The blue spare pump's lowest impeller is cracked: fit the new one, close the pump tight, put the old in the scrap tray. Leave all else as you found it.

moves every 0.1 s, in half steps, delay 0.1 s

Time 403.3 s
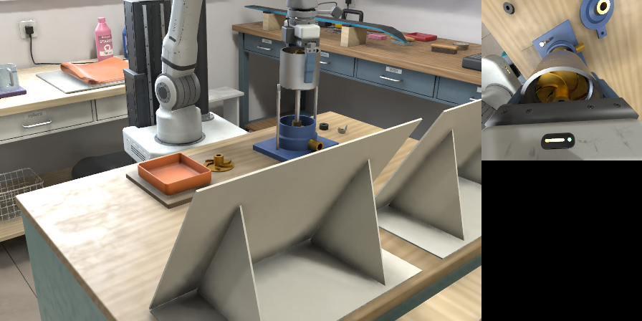C523 R534578576500600500530500405098e467514639

R514482427
R514512418
R515534420
R512542423
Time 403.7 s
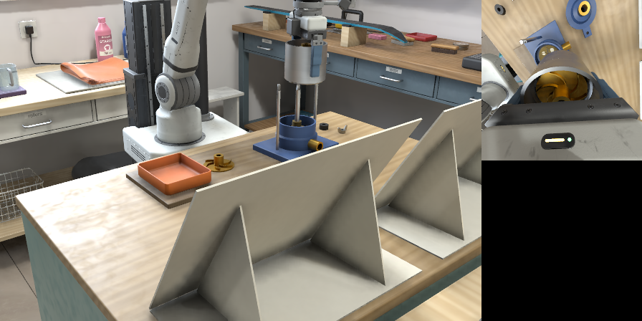C523 R537577562499600500530500405098e475518628

R512548428
R510554433
R510560438
R510562442
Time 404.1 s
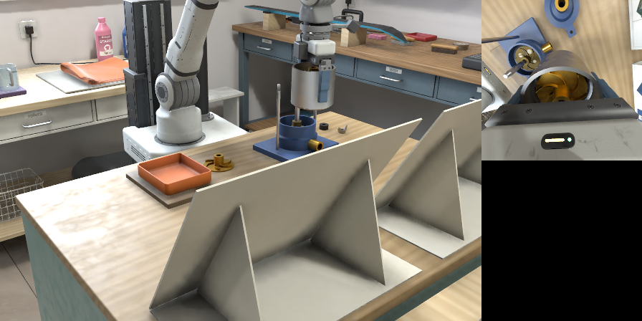C523 R540589547499600500530500405098e481525617

R510566447
R508570452
R505574460
R505576469
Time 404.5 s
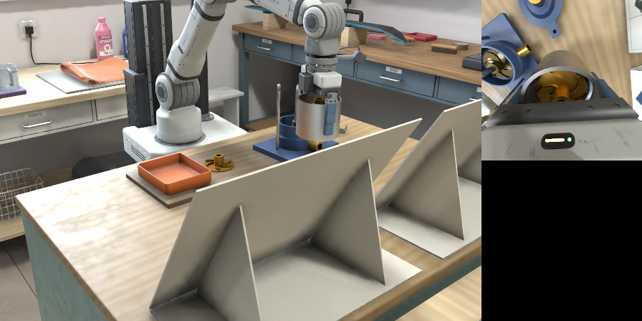C523 R542602537499600500530500405098e485530610

R503578479
R501578488
R500562496
R498540501
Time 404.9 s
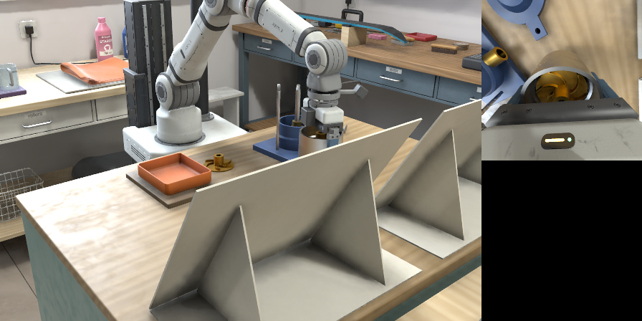C523 R543622531499600500530500405098e490537602

R499518503
R497508504
hold
hold
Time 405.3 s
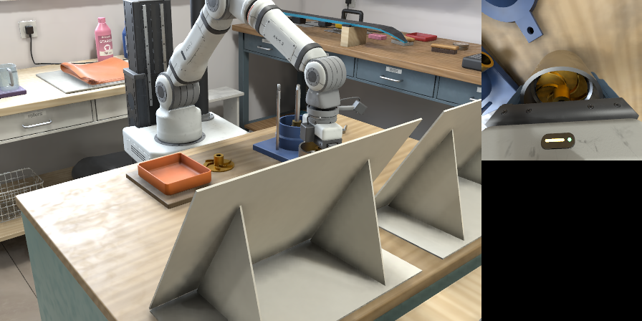C523 R543627531500600500530500405098e490538602

R500490500
R500490500
hold
hold
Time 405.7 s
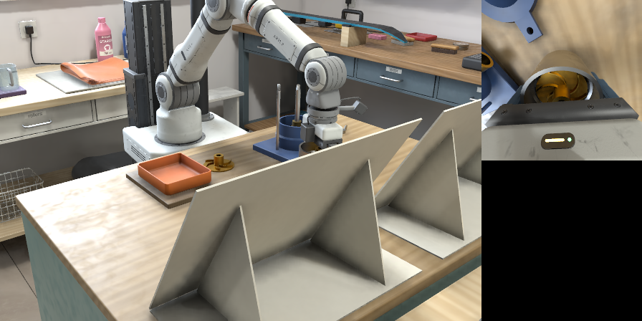C523 R543627531500600500530500405098e490538602

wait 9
R498498501500500500512
hold
hold
hold
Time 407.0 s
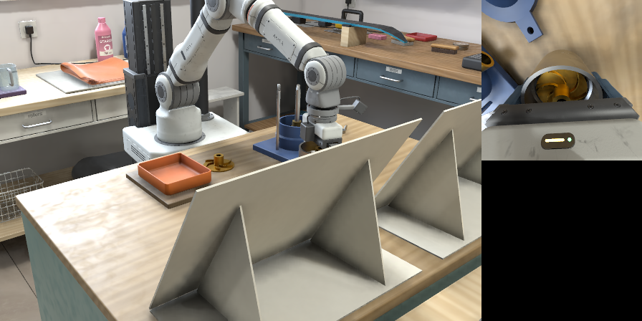C523 R543626531500600499530499405110e490538602

hold
R499490503
R499476503
R499448503
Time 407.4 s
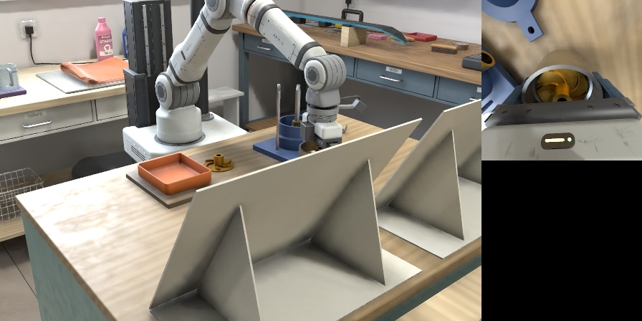C523 R543626532500600500530500405110e490538602

R500428500
R500420500
R500428500
R500454500
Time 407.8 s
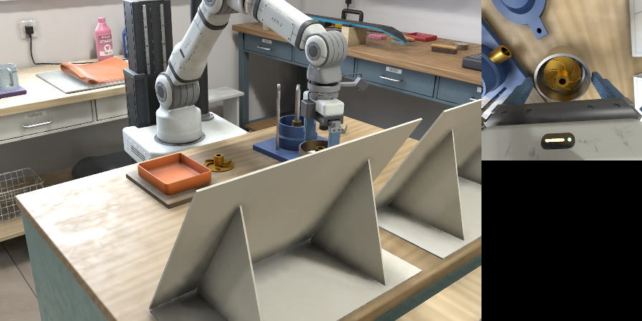C523 R543612532500600499530500405110e488535604

R500480500
hold
hold
R498498501500500500460
R499492503500502500460
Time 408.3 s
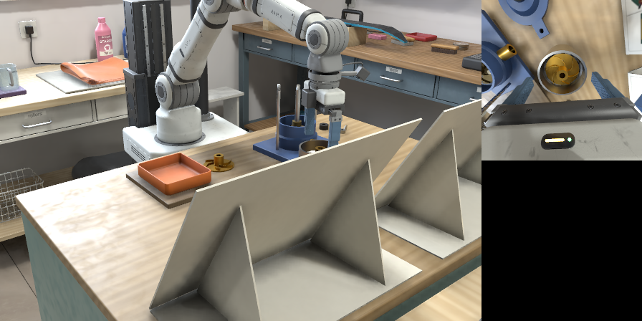C523 R543608532500600500530500405110e488534605

R497468512500510500460
R496444524500518500460
R492426548500534500460
R488426568500550500460
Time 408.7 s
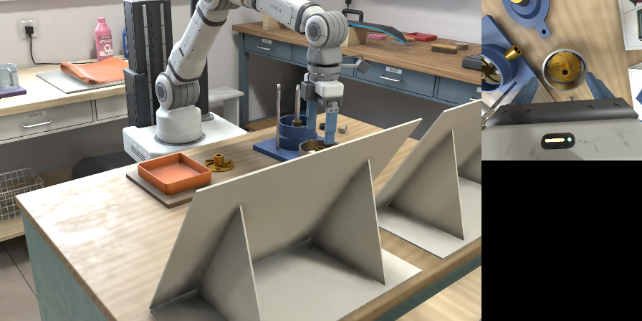C523 R542602534500600500524500403086e487532607

R484430583500562500460
R483436590500566500462
R482442593500568500500
R483448594500572500500
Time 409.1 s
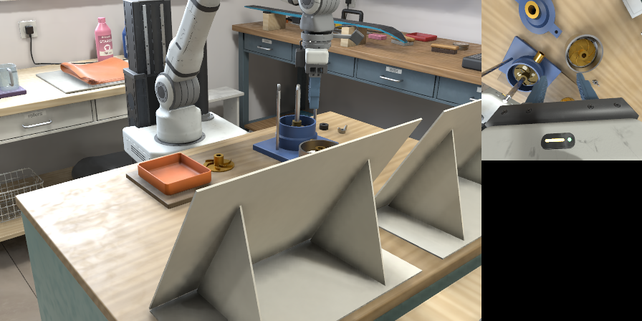C523 R539588549500600499485499401050e480523620

R480454598502574499500
R481462595502572499500
R484478578502560499500
R489494556501544502500
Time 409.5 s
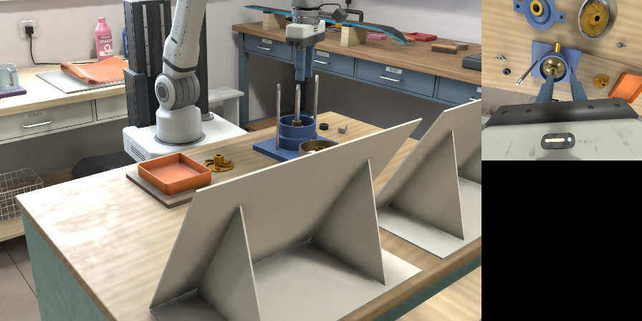C523 R536579569501600499439500420030e470515635

R495502531501524502500
R498502514501510502500
R500500504502504499500
R501500502
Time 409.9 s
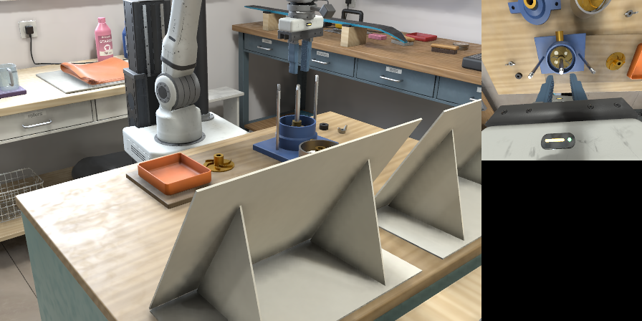C523 R534578577500600499424499435030e467514640

hold
hold
R500518500
R500540500
R500560500
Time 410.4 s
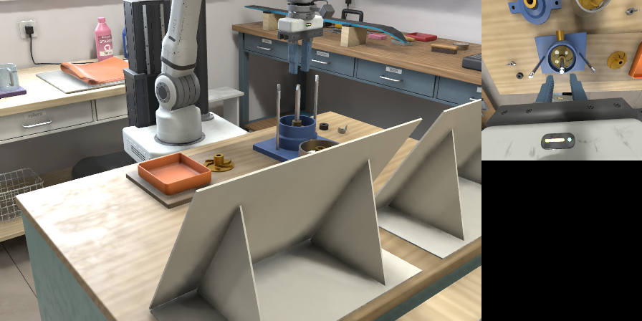C523 R534579577500600500423500436030e467514640

R500568500
R500572500
R500566500
R500550500
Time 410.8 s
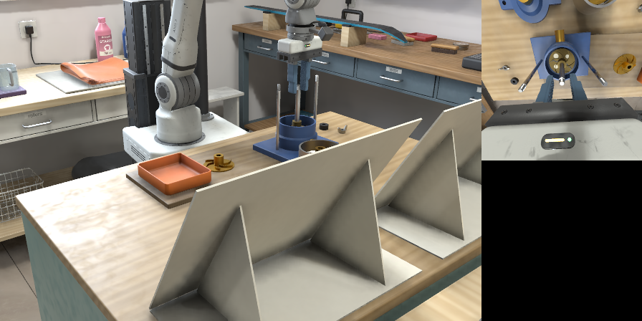C523 R534594577500600500423500436030e469514638

R498532501
R498516501
hold
hold
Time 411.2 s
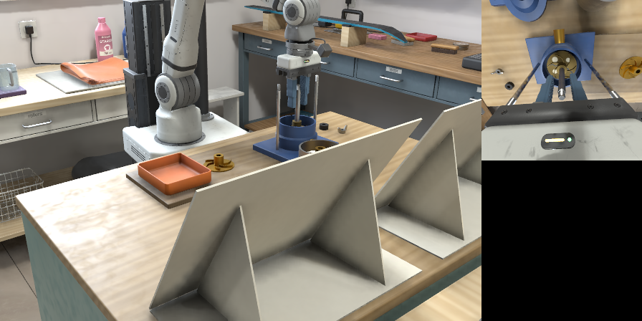C523 R534600577500600500424500436030e469515637

hold
R500498500500500500470
hold
hold
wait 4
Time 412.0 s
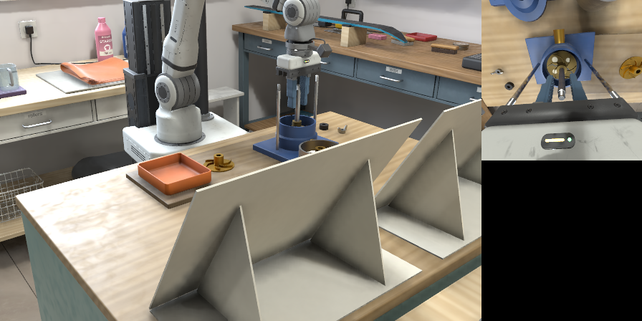C523 R534600577500600500424500436021e469515637

R500500500
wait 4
R500494500
R500488500
R500484500
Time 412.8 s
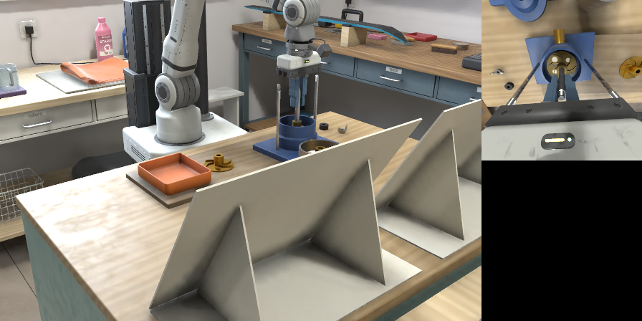C523 R534600577500600500423500436012e469515637

R502478499
R502474499
R502472499
R502472499
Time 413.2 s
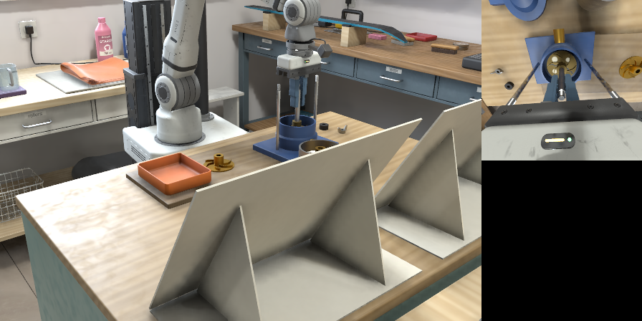C523 R534600577499600501423500436012e469515637

hold
hold
hold
R497476499
R493476499
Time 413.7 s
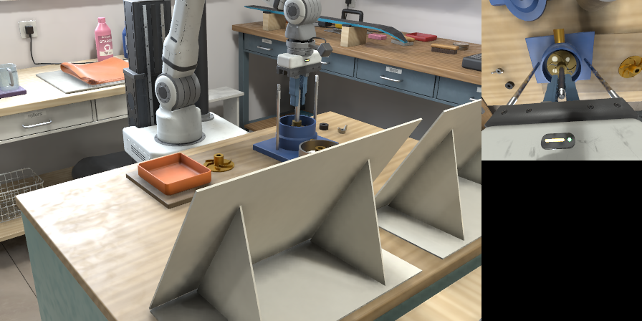C523 R534599577499600501424500436012e469515637

R490476498
R485474496497502499500
R480474496
R476476496
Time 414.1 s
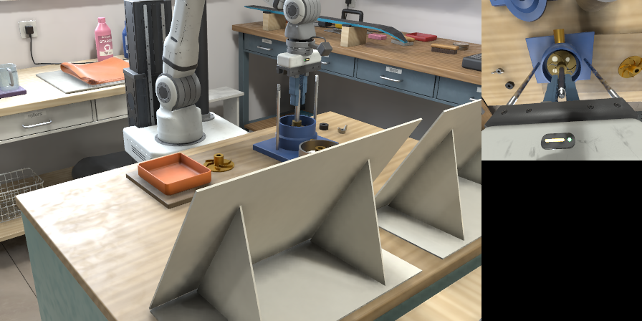C523 R534599577500600500423500436012e469514638

R471476496
R495498503500500500500
hold
R495498503
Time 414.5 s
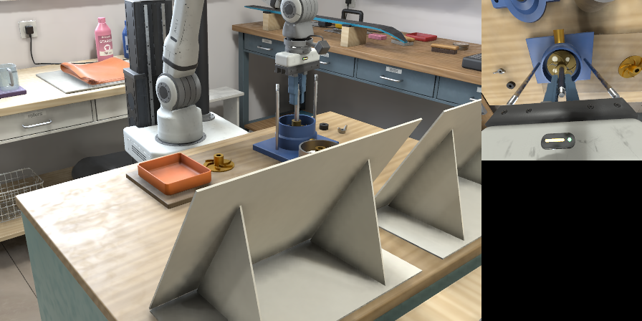C523 R534599577500600499423500436012e469514638

hold
hold
hold
R498498501500500500500
hold
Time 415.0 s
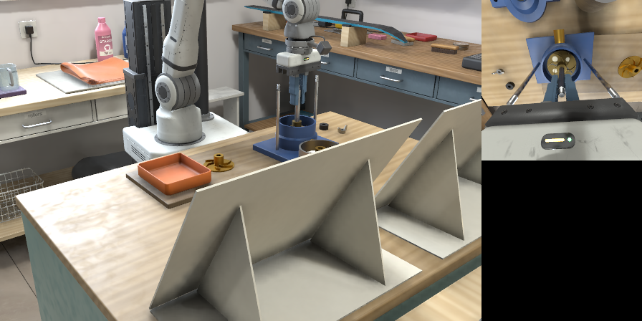C523 R534599577500600500423500436012e469514638

hold
hold
R500500500
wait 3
R500500500500500500540
R500500500500500500540
R500500500500500500540
